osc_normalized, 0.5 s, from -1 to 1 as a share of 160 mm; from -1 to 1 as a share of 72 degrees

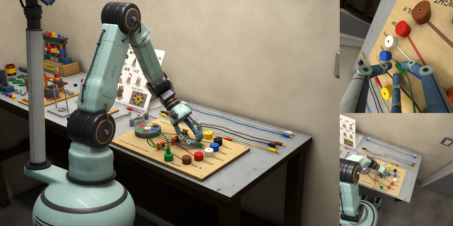R 337 -174 50, -2 -69 -73, 3 73 -69, 24, tips 0 -20 146, 18 10 147, -18 10 147. Base. Camera -943 -977 782, 75 54 -38, 57 -82 -5

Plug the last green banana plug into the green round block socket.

[0.009, -0.025, -0.059, -0.078, 0.002, -0.067, 0.66, 0.000, 0.000, 0.000, 0.000, 0.000, 0.000, 0.000, 0.000, 0.000, 0.000, 0.000, 0.000]
